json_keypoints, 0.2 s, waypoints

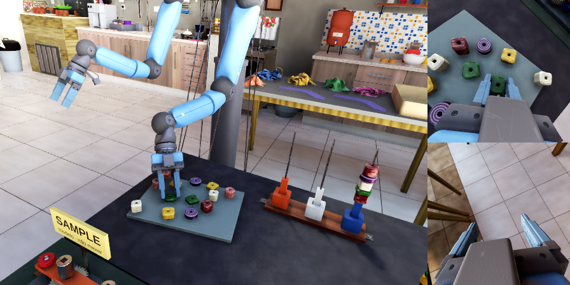R 651 -215 188, 58 0 -82, 0 -100 0, 94. L 596 367 32, 34 55 -77, 85 -53 0, 34. Base. Camera 1034 890 536, -69 -58 -43, -66 75 6
{"right": {"points": [582.0, -215.4, 286.3, 651.3, -158.1, 188.4, 651.2, -272.1, 188.0]}, "left": {"points": [555.3, 301.5, 123.8, 619.0, 352.6, 31.8, 573.3, 381.3, 32.0]}, "base": [0.0, 0.0, 0.000]}

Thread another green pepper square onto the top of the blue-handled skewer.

{"right": {"points": [582.0, -215.4, 286.3, 651.3, -158.1, 188.5, 651.2, -272.1, 188.0]}, "left": {"points": [555.5, 301.5, 132.4, 618.1, 353.3, 40.4, 574.5, 380.6, 40.6]}, "base": [0.0, -0.1, 0.000]}
